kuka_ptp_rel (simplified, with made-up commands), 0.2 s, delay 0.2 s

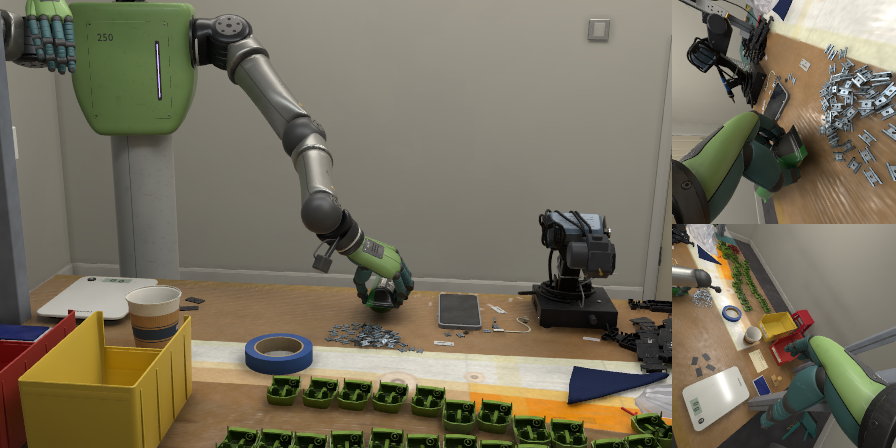R joints 107 38 -78 117 81 -84 59, 473 -61 467, 0 0 -100, 93 37 0, 96, tips 15 -12 123, 21 106 124, 4 106 125, -13 107 122, -28 104 102. L joints 49 30 -42 41 7 -91 69, 572 519 33, -43 12 -89, -28 -96 1, 42, tips 17 -16 124, 20 -73 126, 4 -74 125, -13 -71 121, -28 -69 110. Camera 1975 300 562, -96 9 -26, 9 100 0

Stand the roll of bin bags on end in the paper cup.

L: PTP_REL {A1 -5.09, A2 4.92, A3 4.28, A4 11.15, A5 2.90, A6 1.67, A7 3.19}
L: GRIP(27.5)
